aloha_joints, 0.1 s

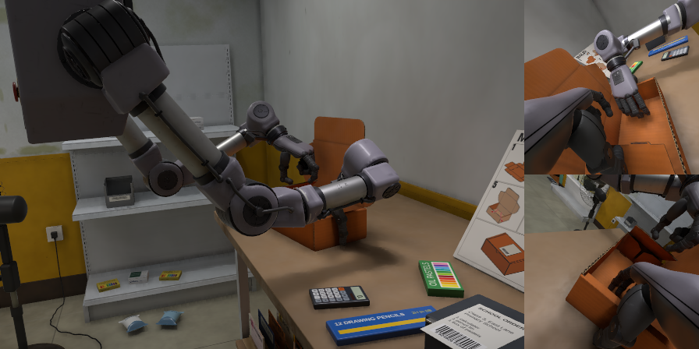R joints 31 2 65 -142 99 88, 525 -96 18, 0 -2 -100, -10 99 -2, 69, tips 15 3 124, 24 88 125, 5 87 125, -14 82 122, -35 82 109. L joints 24 -1 91 -142 89 128, 538 46 119, 8 -14 -99, -48 86 -16, 32, tips 17 -14 111, 24 -79 112, 5 -44 74, -11 -40 66, -27 -38 60. Torso joints 482. Base. Camera -65 -916 387, 44 87 -21, 89 -46 -5
[0.427, -0.009, 1.588, -2.470, 1.550, 2.231, 0.34, 0.017, -0.014, 0.111, 0.024, -0.079, 0.112, 0.005, -0.044, 0.074, -0.011, -0.040, 0.066, -0.027, -0.038, 0.060, 0.539, 0.042, 1.140, -2.477, 1.731, 1.537, 0.72, 0.015, 0.003, 0.124, 0.024, 0.088, 0.125, 0.005, 0.087, 0.125, -0.014, 0.082, 0.122, -0.035, 0.082, 0.109, 0.482, 0.000, 0.000, 0.000]

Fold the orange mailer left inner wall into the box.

[0.410, -0.054, 1.560, -2.507, 1.525, 2.191, 0.33, 0.016, -0.015, 0.111, 0.024, -0.079, 0.112, 0.005, -0.044, 0.074, -0.011, -0.040, 0.066, -0.027, -0.038, 0.060, 0.527, 0.036, 1.144, -2.513, 1.720, 1.537, 0.72, 0.015, 0.004, 0.124, 0.024, 0.088, 0.126, 0.005, 0.087, 0.126, -0.014, 0.083, 0.122, -0.036, 0.082, 0.109, 0.481, 0.000, 0.000, 0.000]
